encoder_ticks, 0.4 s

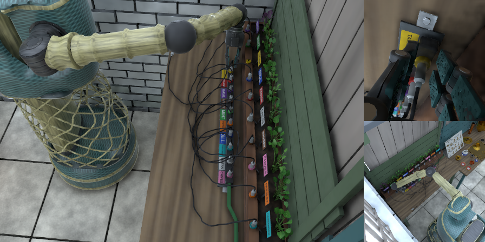R joints 104 2 59 73 102 91 -24, 817 65 60, -2 -45 -89, 100 -3 0, 27. Torso joints 597. Base. Camera 649 -1117 1246, -3 57 -82, 100 6 0
3227,2068,2717,2881,3212,3078,1781,27,597,0,0,2048

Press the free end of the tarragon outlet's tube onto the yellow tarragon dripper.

3255,2052,2739,2863,3237,3112,1769,35,597,0,0,2048
